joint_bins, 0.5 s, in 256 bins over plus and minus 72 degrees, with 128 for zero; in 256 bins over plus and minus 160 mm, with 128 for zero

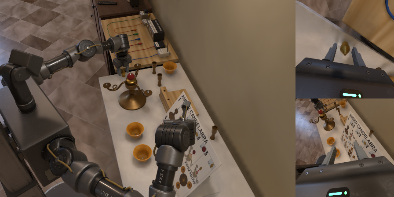R joints 120 76 -77 112 -75 30 -88, 479 -375 376, 46 59 -67, 79 -62 -1, 55. L joints 92 10 -136 25 -69 42 18, 696 343 34, 0 0 -100, 100 -8 0, 47. Torso joints 647. Base. Camera -23 -842 1215, 42 55 -72, 79 -62 -1

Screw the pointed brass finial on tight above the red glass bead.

128 128 128 128 128 128 128 127 126 126 122 126 132 133 131 3 128 128 128 128
